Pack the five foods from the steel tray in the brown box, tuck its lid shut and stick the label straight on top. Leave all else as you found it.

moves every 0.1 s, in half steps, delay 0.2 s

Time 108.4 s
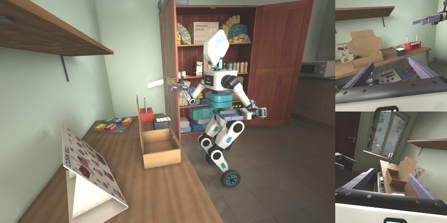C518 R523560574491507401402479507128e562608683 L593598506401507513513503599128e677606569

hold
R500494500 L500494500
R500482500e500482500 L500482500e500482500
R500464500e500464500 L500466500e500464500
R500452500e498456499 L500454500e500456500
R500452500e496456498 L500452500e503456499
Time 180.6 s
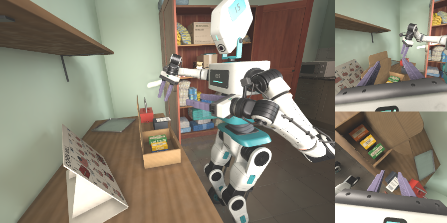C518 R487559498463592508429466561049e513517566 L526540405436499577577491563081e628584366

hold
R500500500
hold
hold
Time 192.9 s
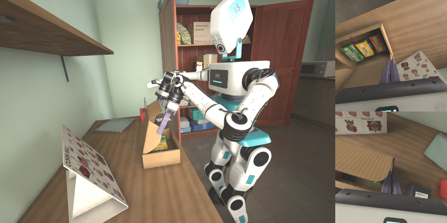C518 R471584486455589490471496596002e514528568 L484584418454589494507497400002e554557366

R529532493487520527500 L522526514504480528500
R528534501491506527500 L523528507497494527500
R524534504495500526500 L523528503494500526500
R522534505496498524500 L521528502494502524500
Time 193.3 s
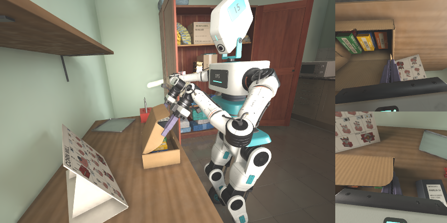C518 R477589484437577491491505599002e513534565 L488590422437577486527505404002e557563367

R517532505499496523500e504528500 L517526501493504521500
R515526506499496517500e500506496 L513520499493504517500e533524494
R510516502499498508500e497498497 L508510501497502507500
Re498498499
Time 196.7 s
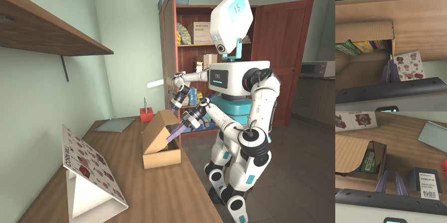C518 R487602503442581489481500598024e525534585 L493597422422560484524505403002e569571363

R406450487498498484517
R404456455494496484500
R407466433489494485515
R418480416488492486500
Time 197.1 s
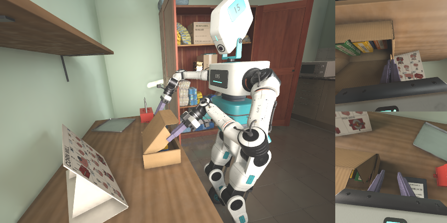C518 R470592507451586489480502598054e526527586 L493597422422560484524505403002e569571363

R431494402489492489513e448496411
R446508391491496490500
R462520384495498491509
R475534383498498495500
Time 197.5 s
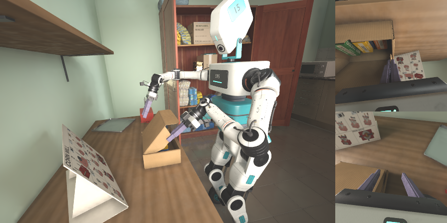C518 R452586489462590479476512596082e514525569 L493597422422560484524505403002e569572363

R488544384500498496506
R496550396502500496500
R501550416501500498503
R504550439500500500500
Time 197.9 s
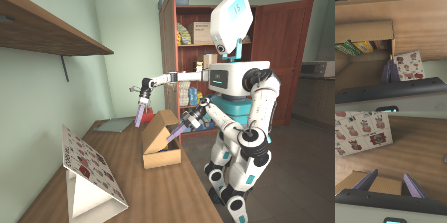C518 R445592463468592476475516595097e507528543 L493597422422560484524505403002e569572363

R509552458500500500500
R513554475500500500500
R516556492
R517552501
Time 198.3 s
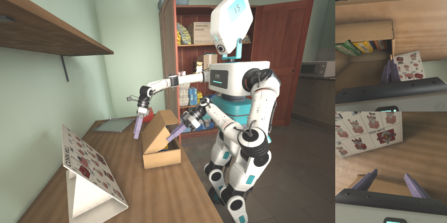C518 R446603448470592476476517596100e507534527 L493597422422560484524505403002e569572363

R516546504
R512532503
hold
hold
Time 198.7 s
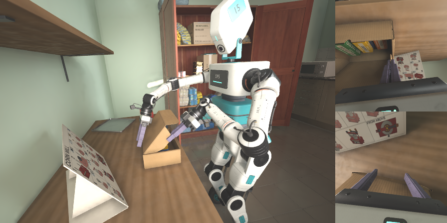C518 R449615448470592477476516596100e507540527 L493597422422560484524505403002e569572363

L500500500500500500522
hold
hold
hold
hold
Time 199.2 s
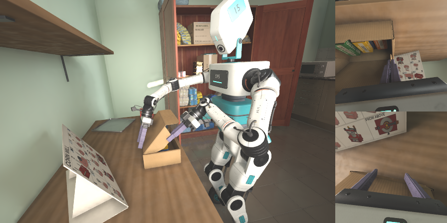C518 R450616448470592477476516596100e507540528 L493597422422561484524505403002e569572363

hold
hold
L509508499500502494500
L524518499499504482500
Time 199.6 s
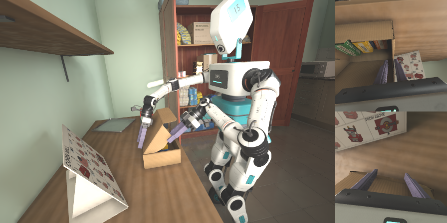C518 R450616448470593477476516596100e507540527 L493597422422560484524505403024e569572363

L532526501501506472500
L535528504503506467500
L531522493502504470500
L521512481502504479500
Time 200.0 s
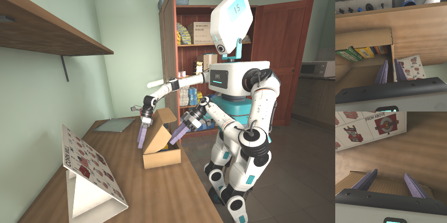C518 R450616448471593477476516596100e507540527 L497600422428567485522502402024e569571362

L514504460501502487500e528474464
L514496441e543464453
L513484438e550460449
L510472446500500500503
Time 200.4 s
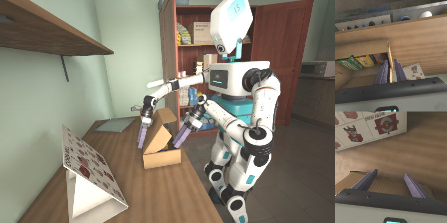C518 R450616448471593477476516596100e507540527 L503604418442581489519500402024e572567358

L503456456494510498500
L497444466485526489506
L490442478478538484500
L484444491475546483504
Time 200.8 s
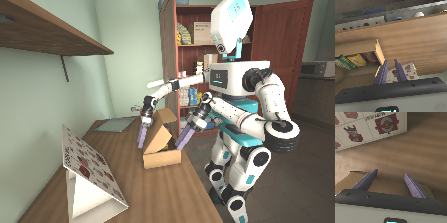C518 R450616448471593477476516596100e507540527 L505599407443581489518499402025e581558349

L480448500473548482500
L479450509475550483505
L479446515477550484500
L477438523478552486508
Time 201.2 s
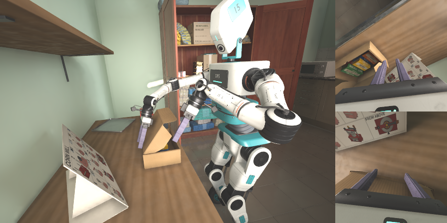C518 R450616448471593477476516596100e507540527 L502585403451587492481480404034e574549348

L472430540480550491500e438454528
L467426558479546498505e433432537
L470436572480544500500e437420541
L476456577480540502504e445430544
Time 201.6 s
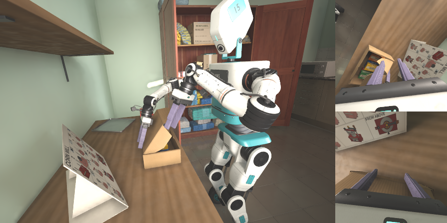C518 R450616448471593477476516596100e507540527 L497571409457590495444469423047e562541353

L482474579480536502500e448452552
L485488583480534500504e450458557
L485496583480532500500e456460559
L486500581480532500500e458470565
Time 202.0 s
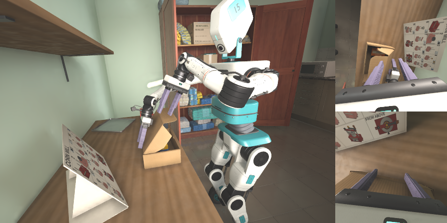C518 R450616448471593477476516596100e507540527 L492561423456589494425460447056e548526364

L490502570483528499500e466480561
L493500553489522500500
L496500531494514500500
L497498512497504501503
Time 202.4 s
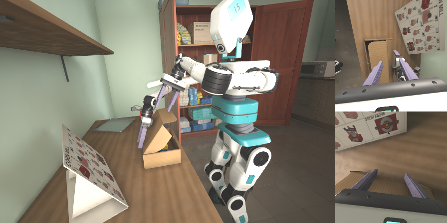C518 R450616448471593477476516596100e507540527 L488560441454589491415454474060e539518378

hold
hold
hold
hold
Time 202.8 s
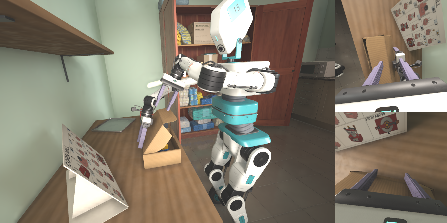C518 R450616448471593477476516596100e507540527 L488560447454588491413453484060e537517382

hold
L506520500
L514540502
L516546502
L514544502
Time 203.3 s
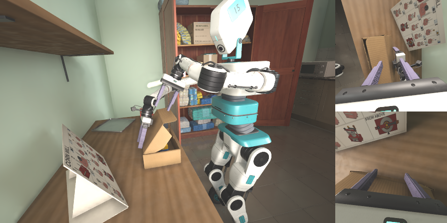C518 R450616448471593477476516596100e507540527 L488562447454588491413453483063e537518382

L514542502
L513540501
L508538501
L506538500
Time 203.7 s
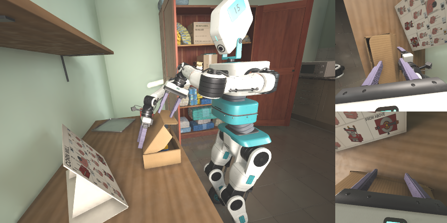C518 R450616448470593477476516596100e507540527 L492572448454588491414453483063e537524381

L504538500
L503540499
L498538499
L496540498
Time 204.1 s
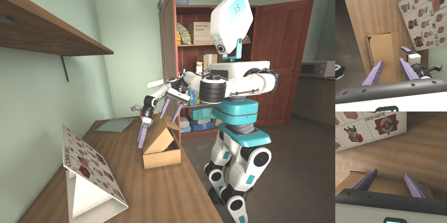C518 R450616448470592476476516596100e507540528 L493579448454588491413453483063e537528380

L493540497
L490540498
L490540498
L490538498
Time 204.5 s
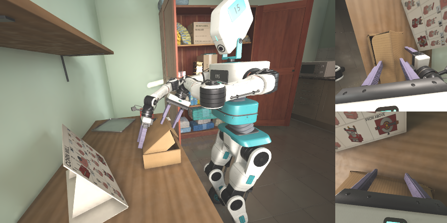C518 R450616448470592477476516596100e507540528 L493588448454588491413453483063e537533380

L494536498
L496532498
L498530499
L498528499499500502500
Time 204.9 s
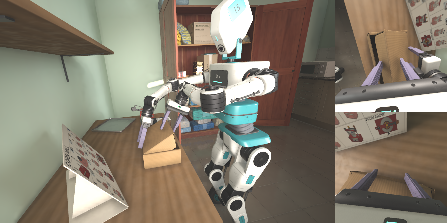C518 R450616448470592477476516596100e507540528 L493596448454589491413454483063e538537380

L503528499
L506524500e502508501
L504514500
L500504500499500502497
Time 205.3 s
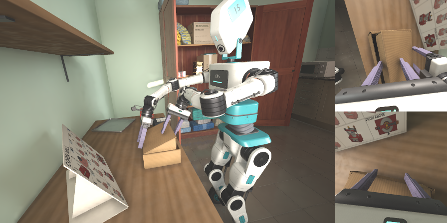C518 R450616448470592476476516596100e507540528 L494603448455589491413454484063e538541380

L498502499
hold
hold
hold
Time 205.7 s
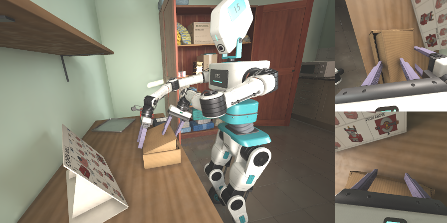C518 R450616448470592476476516596100e507540527 L494604448454588491413453484063e538541380

hold
L516498502
R500496500 L533498505501500498504
R496472498 L538502507
R493444501498502499493 L534510506
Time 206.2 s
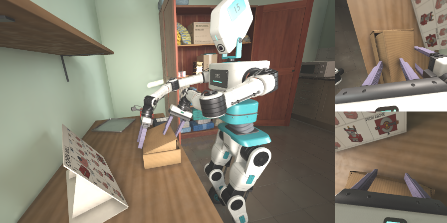C518 R450616448470592477476516596100e507540527 L496604448453588491414453484062e538541380

R493422521493506501500 L523520503
R495416548483514504480 L512528503
R504438580472520505500 L507532503
R516466602464522502473 L506530502
